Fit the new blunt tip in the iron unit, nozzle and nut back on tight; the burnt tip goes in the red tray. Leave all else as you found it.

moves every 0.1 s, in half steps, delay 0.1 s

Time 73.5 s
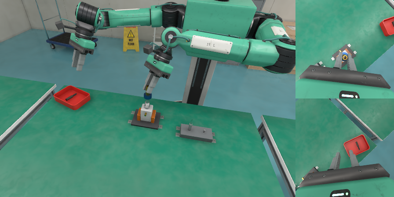C539 R430595415470591470429500570030e437573519 L505605392463588470448507585016e616560390

L506498495
L506500495500500500500
L508500493
L506502495501500502500
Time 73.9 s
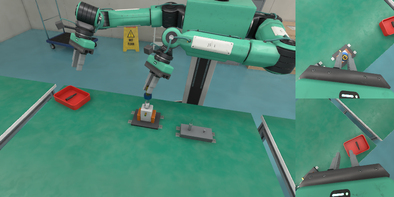C539 R430595415470591470429500570030e437573519 L505605392462588471449506586016e617560390

L504502499504498502500
L503504500505498503500
L503506500505500503500
L503506500
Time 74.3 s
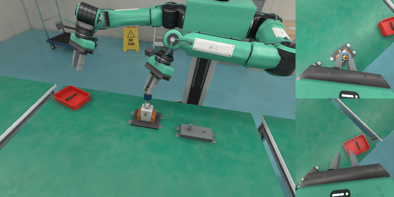C539 R430595415470591470429500570030e437573519 L505606391461588474448502586016e618562389

L503508500501500502500
L503510500
L504510502
L503510503
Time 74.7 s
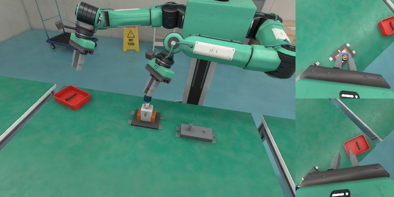C539 R430595415470591470429500570030e437573519 L505608391460588476449500586016e619564389

L501510502
L501508502
L504508502
L504510502
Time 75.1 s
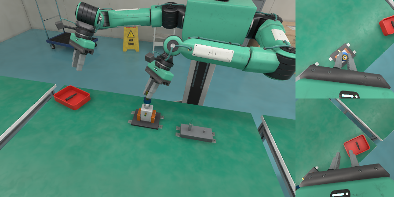C539 R430595415470591470429500570030e437573519 L505611391460588476449500586016e618565389

L503510500
L503508500
L503508500
L503506500
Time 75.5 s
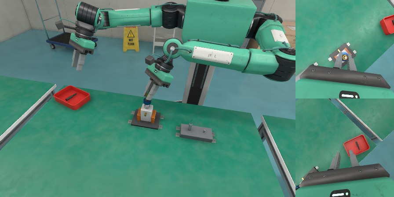C539 R430595415470591470429500570030e437573519 L505613392460588476449500586016e619567389

hold
hold
L503500500500500500526
hold
hold
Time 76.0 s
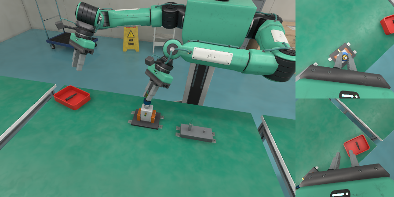C539 R430595415470591470429500570030e437573519 L505614392460588476449500586017e619567389

hold
L503498503502500499500
L503498503502500496500
L503500503505500493500
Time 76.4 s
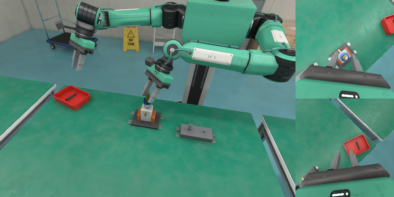C539 R430595415470591470429500570030e437573519 L505614391460589476449500586042e619567389

L504504502508500488500
L504508502511500480500
L504510502515500474500
L504512505516500473500
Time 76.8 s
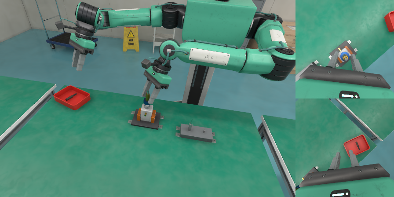C539 R430595415470591470429500570030e437573519 L505616391469593481449500586042e615567391

L507512505518500472500
L507510505518500472500
L505508503514500477500
L504506505511500482500
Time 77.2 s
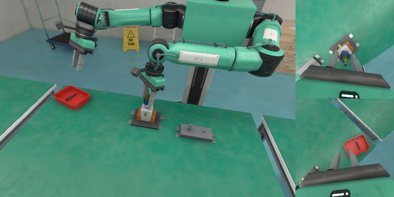C539 R430595415470591470429500570030e437573519 L506618392489599494449500586042e605566396

L505502503508500488500
L504500502503500492500
hold
hold
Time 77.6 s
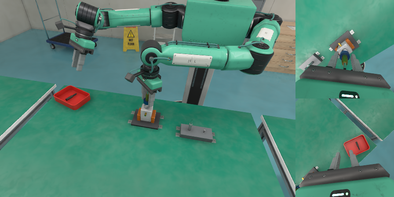C539 R430595415470591470429500570030e437573519 L506619392500600500449500586042e600566399

L503498503500454500497e495498504
L503498503500408500500
L501498502500390500500
L501498502501390502500e497502503
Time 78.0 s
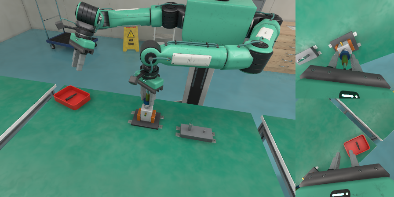C539 R430595415470591470429500570030e437573519 L506619392500600500424500565039e599566399

L501498502500388500500
L504498502500388500500
L503498503500388500500e495502504
L504498502500388500500
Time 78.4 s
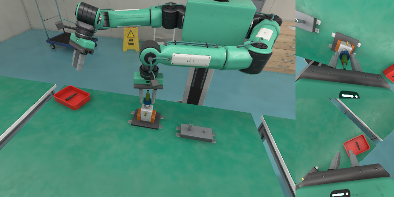C539 R430595415470591470429500570030e437574519 L506620392500600500401500489039e599567399

L501496502500388500500
L503498503501396502500
L504498502501434502500
L503498500500476500500e495498504
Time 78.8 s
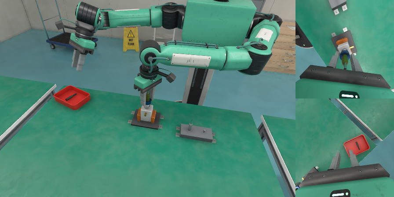C539 R430595415470591470429500570030e437574519 L506620393500600500439500421039e599568399

hold
R503498503 L501498502500500500485
hold
L504498502
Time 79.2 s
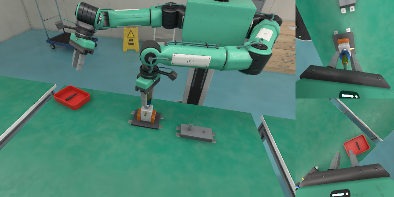C539 R430595415470591470429500570030e437573519 L506620392500600500448500415035e599567399

hold
L504498502500508500500
L504498502500544500500
L504498502500582500500
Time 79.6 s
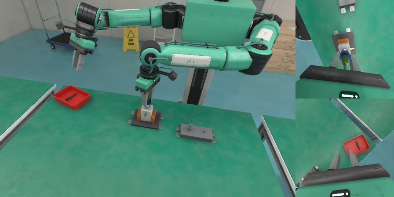C539 R430595415470591470429500570030e437573519 L506620392500600500446500416031e599567399

L504498502500600500500e493496504
L504498502498604501500
L503498500498604501500
L503498500498606501500e494496502
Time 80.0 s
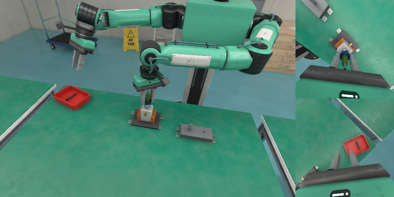C539 R430595415470591470429500570030e437574519 L506620393500600500406500467031e599567399

L503498500498606501500
L503498500498604501500
L501498502498604501500
L501498502498606501500e493494504
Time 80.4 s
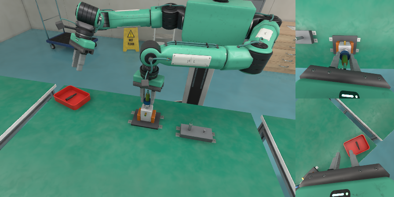C539 R430595415470591470429500570030e437574519 L506620393500600500409500542031e599567399

L501498502498606501500
L501498502498598501500
L501498502498562501500
L501498502498524501500
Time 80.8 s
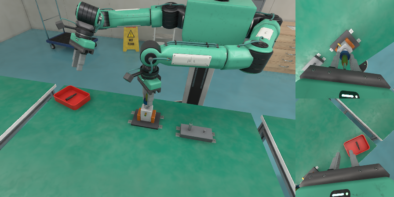C539 R430595415470591470429500570030e437573519 L506620392500600500463500593031e599566399

hold
hold
L501498502500500500510
L501498502500500500508
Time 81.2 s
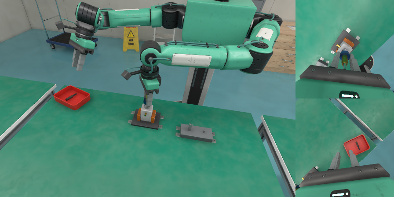C539 R430595415470591470429500570030e437573519 L506620392500600500473500596031e599566399

hold
hold
L503498500498492501500
L503498500498454501500
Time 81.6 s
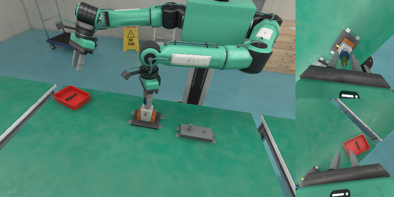C539 R430595415470591470429500570030e437573520 L506620393501600500473500596039e599566399

L503498503500412500500e495502504
L503498503501392502500
L503498503500388500500e495500504
L504498502500388500500
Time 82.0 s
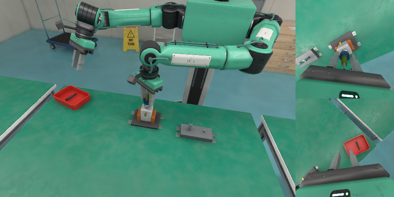C539 R430595415470591470429500570030e437573519 L506620393500600500428500570039e599566399

L503498500500388500500
L503498500501388502500e494502502
L503498503501388502500
L503496503500388500500
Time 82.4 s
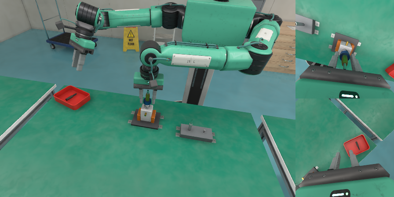C539 R430595415470591470429500570030e437574519 L506620392500600500400500494039e599567399

L503498500502388499500e490504506
L503498500502390499500
L504498502500390500500
L503498503500388500500e495502504
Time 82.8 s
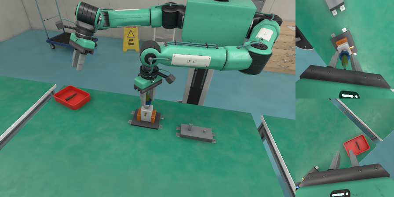C539 R430595415470591470429500570030e437573519 L506620392500600500436500423039e599567399

L503498500500388500500
L501496502500388500500
L503498503501388502500e494504502
L504498502501388502500
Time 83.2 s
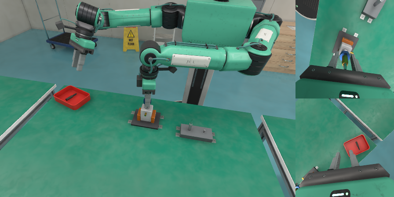C539 R430595415470591470429500570030e437573519 L506620392500600500513500401039e599568400

L504498499500388500500
L503498500500388500500
L503498503500388500500e495502504
L503498503500388500500
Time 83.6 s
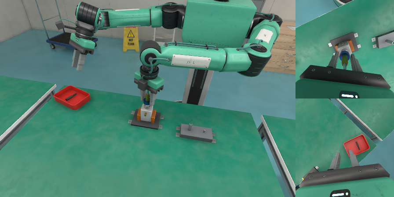C539 R430595415470591470429500570030e437573519 L506620392500600500582500442039e599569400

L501496502501388502500
L501498502501388502500e495506504
L504498502500390500500
L504498502500390500500
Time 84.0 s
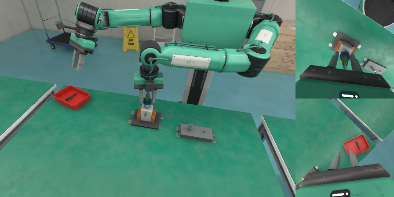C539 R430595415470591470429500570030e437573519 L506620392500600500598500521039e599570400

L503498503500388500500e494508505
L503498500500388500500
L503498500500396500500e495502504
L504498502501434502500
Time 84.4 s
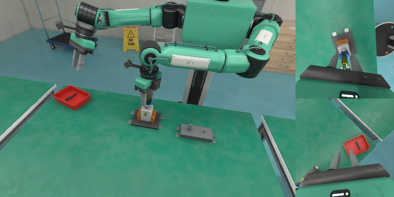C539 R430595415470591470429500570030e437573520 L506620392500600500552500585039e599571400

L503496500500474500500
hold
L503498503498500501484
hold
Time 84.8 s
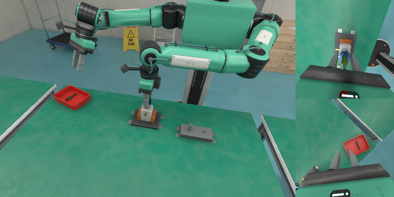C539 R430595415470591470429500570030e437573519 L506620392501600500524500597039e598571400

hold
L503498503
L503498503500508500500
L503498503500546500500
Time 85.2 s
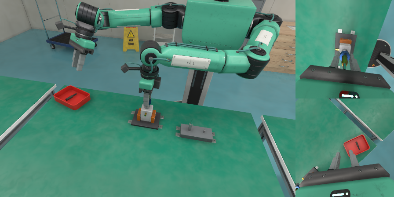C539 R430595415470591470429500570030e437573519 L506620392500600499524501597031e599571400

L503498503500588500500
L503498503500608500500e493496504
L503498503500612500500
L503498503500612500500e493494504
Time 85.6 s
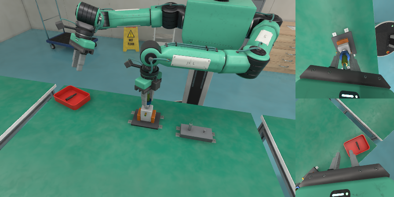C539 R430595415470591470429500570030e437573520 L506620392500600500570500571031e599571400

L503498503500612500500
L503498503500612500500
L503498503498612501500e496490501
L503498503498612501500
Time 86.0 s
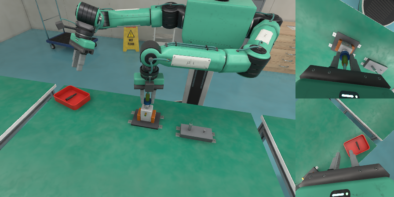C539 R430595415470591470429500570030e437573520 L506620392500600500600500497031e599570400

L503498503498612501500
L503498503500612500500
L503498503500612500500e491498505
L503498503498612501500
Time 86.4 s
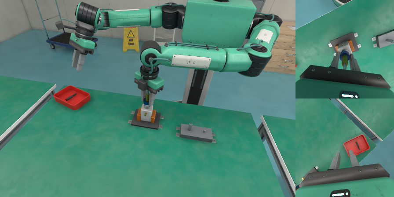C539 R430595415470591470429500570030e437574519 L506620392500600500566500425031e599569399

L503498503498612501500
L503498503499612498500e494496505
L503498503499612498500
L503498503498612501500e491494502
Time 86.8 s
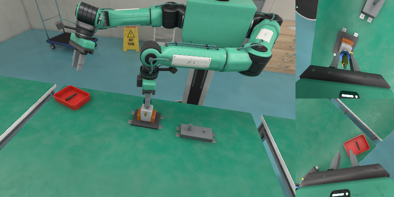C539 R430595415470591470429500570030e437573520 L506620392500600500490500401031e599568399

L503498503498612501500
L503498503498612501500
L503498503498612501500e494496502
L503498503498612501500
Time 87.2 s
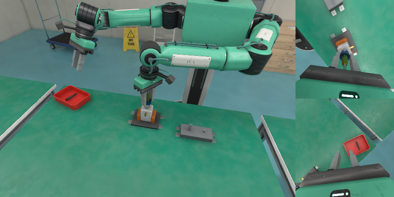C539 R430595415470591470429500570030e437573520 L506620392500600500420500440031e599567399

L503498503498612501500
L503498503498612501500
L503498503498612501500e494500502
L503498503500612500500
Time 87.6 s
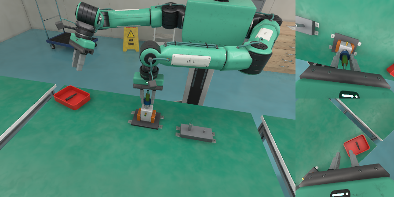C539 R430595415470591470429500570030e437573520 L506620392500600500402501517031e599567399

L503498503500612500500e493496504
L503498503500612500500
L503498503500606500500
L503498503500566500500
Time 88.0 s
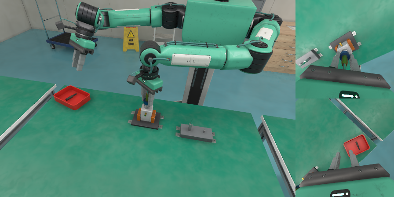C539 R430595415470591470429500570030e437573520 L506620392500600500446501584031e599566399

L503498503501524502500
hold
hold
L503498503500500500510
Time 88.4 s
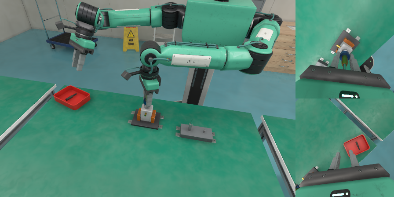C539 R430595415470591470429500570030e437573520 L506620392500600500473500596031e599567399

L503498503500500500508
hold
hold
L503498500500492500500
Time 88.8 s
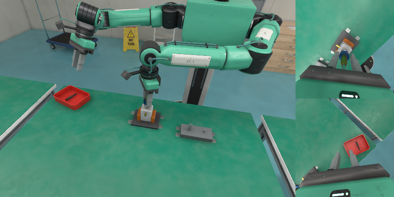C539 R430595415470591470429500570030e437573520 L506620393500600500473500596039e599566399

L503498500500454500500e495498504
L503498500500414500500
L503498500500394500500
L503498503501388502500e494504502
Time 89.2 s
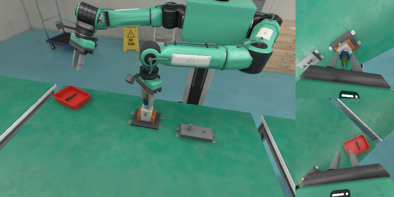C539 R430595415470591470429500570030e437573520 L506620392500600500436500577039e599566399

L503498503501388502500
L503496500500388500500e493498504
L504498502500388500500
L501498502500388500500
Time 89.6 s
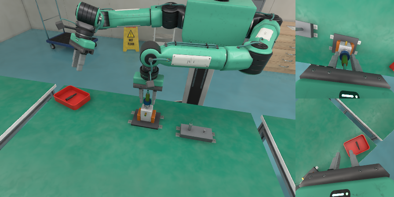C539 R430595415470591470429500570030e437573520 L506620392500600500400500505039e599567399

L503498500500388500500e495500504
L504498502500388500500
L504496502500388500500
L503498503503388500500
